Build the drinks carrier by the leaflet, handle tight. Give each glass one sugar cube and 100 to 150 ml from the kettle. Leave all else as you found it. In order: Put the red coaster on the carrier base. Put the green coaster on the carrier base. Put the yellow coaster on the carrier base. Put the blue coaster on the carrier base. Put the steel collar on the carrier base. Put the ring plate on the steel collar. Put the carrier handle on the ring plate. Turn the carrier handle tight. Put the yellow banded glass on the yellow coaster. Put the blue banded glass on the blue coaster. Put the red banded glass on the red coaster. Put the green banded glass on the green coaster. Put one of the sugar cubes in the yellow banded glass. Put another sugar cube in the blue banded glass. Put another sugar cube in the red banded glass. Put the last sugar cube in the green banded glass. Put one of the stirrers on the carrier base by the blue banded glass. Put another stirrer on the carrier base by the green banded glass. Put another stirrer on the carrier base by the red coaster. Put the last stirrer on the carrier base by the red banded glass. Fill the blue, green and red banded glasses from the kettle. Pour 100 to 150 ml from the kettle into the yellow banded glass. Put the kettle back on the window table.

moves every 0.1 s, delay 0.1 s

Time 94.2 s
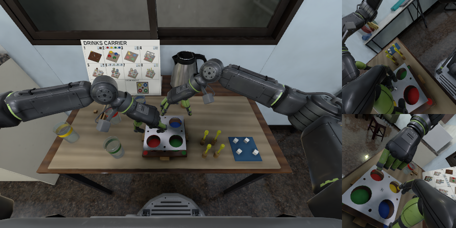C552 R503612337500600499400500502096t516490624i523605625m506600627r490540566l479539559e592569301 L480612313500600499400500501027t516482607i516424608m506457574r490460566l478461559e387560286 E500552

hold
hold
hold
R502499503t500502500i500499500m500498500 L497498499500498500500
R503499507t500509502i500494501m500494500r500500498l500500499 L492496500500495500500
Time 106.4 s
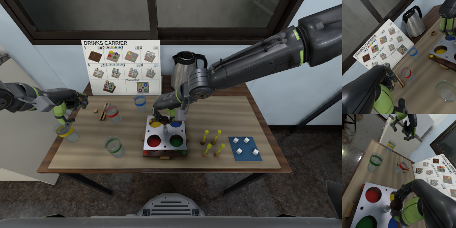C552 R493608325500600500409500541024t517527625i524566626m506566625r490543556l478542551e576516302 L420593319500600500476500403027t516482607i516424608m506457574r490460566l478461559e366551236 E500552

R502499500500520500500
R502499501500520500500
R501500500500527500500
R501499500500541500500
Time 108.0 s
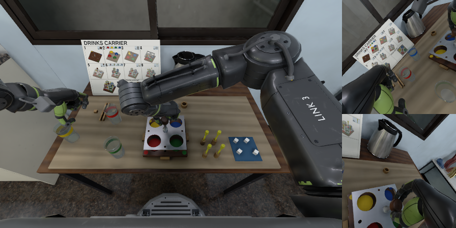C552 R493608325500600501573499569030t516523625i524567625m506568625r490543556l478542551e547538311 L420593318500600500476500403027t516482607i516424608m506457574r490460566l478461559e366551236 E500552

Rt499499500r500499503l500499503
Rr500498506l501499505
Rt500501500
Rr500500503l501499504
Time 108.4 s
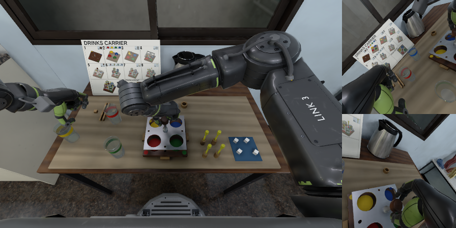C552 R493608325501600500573499569037t515520625i524572626m506572625r490541560l478540555e547538311 L420593319500600500476500403027t516482607i516424608m506457574r490460566l478461559e366551236 E500552

R501499499500488500500r500500502l500500502
R501499499500467500500r500500502
R502499499500452500500l500500501e536496500
R502498499500448500500
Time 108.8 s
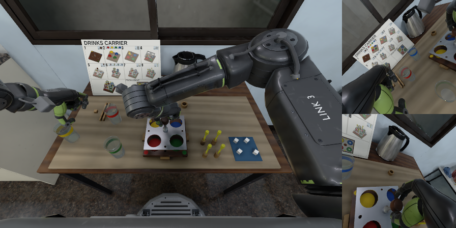C552 R493608325501600500555499584036t515521624i524572626m506572625r490541565l479539559e551537311 L420594319500600500476500403027t516482607i516424608m506457574r490460566l478461559e366551236 E500552

R501499499500448501500r500500501
R501499500500448501500e548496491
R501499500500447501500
R501498499500447500500e541497487
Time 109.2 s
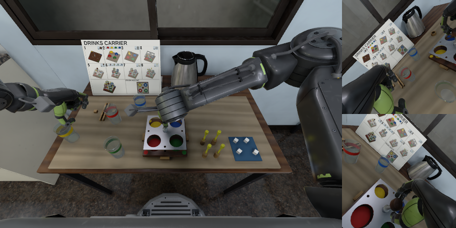C552 R493608325501600500479500598036t515521624i524572626m506572625r490540566l479539559e571536310 L420593319500600500476500403027t516482607i516424608m506457574r490460566l478461559e365551236 E500552

R501498499500452501500
R501499500500462501500e518492491
R501499500500468501500
R501498500500470501500
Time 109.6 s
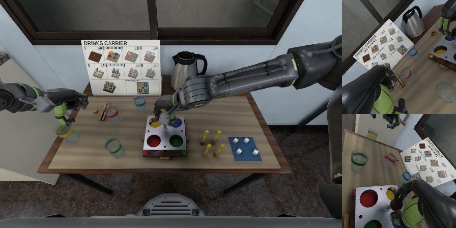C552 R493608324501600500420501560036t515521624i524572626m506572625r490540566l479539559e584534305 L420594319500600500476500403027t516482607i516424608m506457574r490460566l478461559e365551236 E500552

R501498500500472501500
R501499501500472501500e507520502
R501499500500472500500e506537505
R502500499500470500500
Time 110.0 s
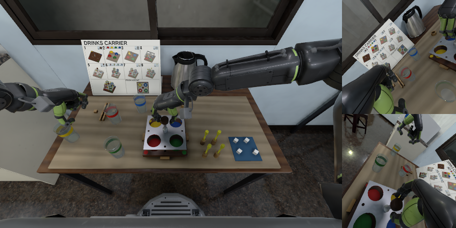C552 R493608325500600500402500521036t515521624i524572626m506572625r490540566l479539559e586535305 L420593319500600500476500403027t516482607i516424608m506457574r490460566l478461559e366551236 E500552

R502500499500465500500
R500499498500460501500
R500499498500454501500
R501499499500450500500e461515513
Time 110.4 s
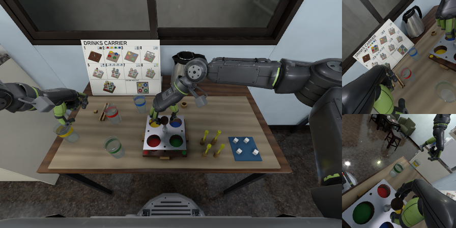C552 R493608325500600500405500470036t515521624i524572626m506572625r490540566l479539559e584550307 L420593319500600500476500403027t516482607i516424608m506457574r490460566l478461559e365551236 E500552

R501500499501448500500
R500500499501447500500e450501510
R501500499501447500500
R501498499501447499500
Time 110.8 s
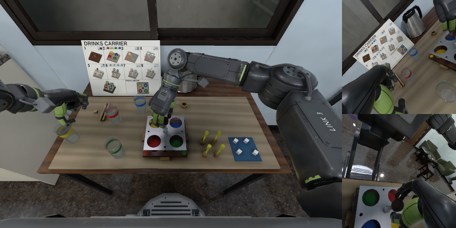C552 R493608325499600499453499412036t515521624i524572626m506572625r490540566l479539559e566555312 L420594318500600500476500403027t516482607i516424608m506457574r490460566l478461559e365551235 E500552

R501499499501447499500e451494500
R501500499501447499500t500502500i500497500m500498500
R501499500502447499500t500505500i500494500m500495500e463490497
R501499500502448499500e472483495
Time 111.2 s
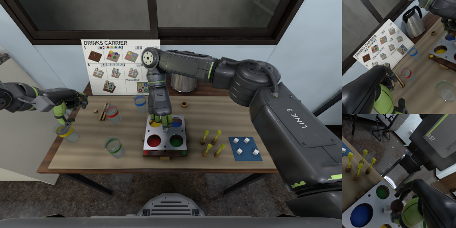C552 R493608324499600498531499405035t515522624i524572626m506572625r490540566l479539559e546554312 L420593318500600500476500403027t516482607i516424608m506457574r490460566l478461559e366551236 E500552

R502499500502463499500t499500500i499494500m500495500
R502499499501484499500t499501500i499498500m500498500
Rt500506498i499498499m500499499r500500499
Rt500512498i500497499m500498499r500500497l500500497
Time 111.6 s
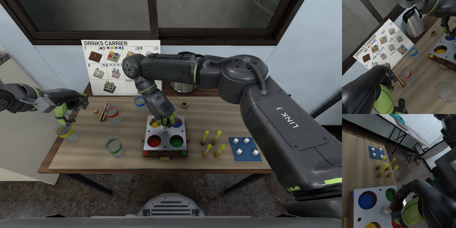C552 R493608325500600499575499434028t515522625i524565626m506566625r490540566l479539559e539550311 L420594318500600500476500403027t516482607i516424608m506457574r490460566l478461559e366551236 E500552

Rt501515496i500495498m500496498l501500497
R501499499501516500500t501515496i499494498m500495498r500500497e503498500
R502499499501537500500r500500497l501501498
R502498499500550500500t501513497l501500498
